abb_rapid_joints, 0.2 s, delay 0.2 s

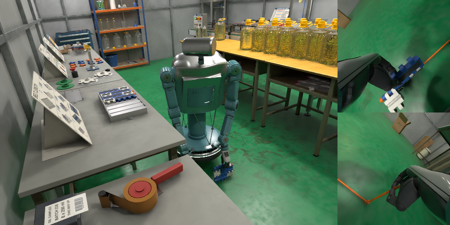R joints 20 -6 -5 37 -23 11 8, 397 -117 168, 7 3 -100, 95 30 8, 0, tips 19 36 106, 20 53 107, 7 45 62. L joints 17 6 -39 46 -44 -27 91, 305 152 147, -25 -8 -97, -94 -22 26, 11, tips 14 -33 124, 20 -59 126, 3 -59 125. Torso joints 16. Base. Camera 1742 -333 1365, -90 5 -43, 9 99 -8
T_ROB_R: MoveAbsJ [20.3,-6.0,-5.0,36.7,-22.9,10.8,8.2], vmax, fine, tool0;
T_ROB_R: g_MoveTo 0.0;
T_ROB_R: Set_thumb [18.6,35.6,106.1];
T_ROB_R: Set_index [19.6,52.8,107.5];
T_ROB_R: Set_middle [6.7,45.4,62.3];
T_ROB_L: MoveAbsJ [17.3,5.6,-39.0,46.2,-44.2,-27.0,90.9], vmax, fine, tool0;
T_ROB_L: g_MoveTo 10.6;
T_ROB_L: Set_thumb [14.3,-33.4,124.2];
T_ROB_L: Set_index [20.0,-59.0,125.8];
T_ROB_L: Set_middle [3.2,-59.0,124.6];
Set_torso [16.0];
Set_base [0.0,0.0,0.0];

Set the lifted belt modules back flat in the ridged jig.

T_ROB_R: MoveAbsJ [20.5,-6.1,-4.8,36.3,-22.9,11.0,8.1], vmax, fine, tool0;
T_ROB_R: g_MoveTo 0.3;
T_ROB_R: Set_thumb [19.2,39.1,104.9];
T_ROB_R: Set_index [20.2,48.3,105.0];
T_ROB_R: Set_middle [6.7,45.5,62.2];
T_ROB_L: MoveAbsJ [17.1,5.5,-39.0,46.7,-43.8,-27.4,90.5], vmax, fine, tool0;
T_ROB_L: g_MoveTo 0.0;
T_ROB_L: Set_thumb [18.1,-64.3,110.3];
T_ROB_L: Set_index [19.3,-33.3,113.9];
T_ROB_L: Set_middle [3.8,-51.8,121.6];
Set_base [0.1,0.0,0.0];
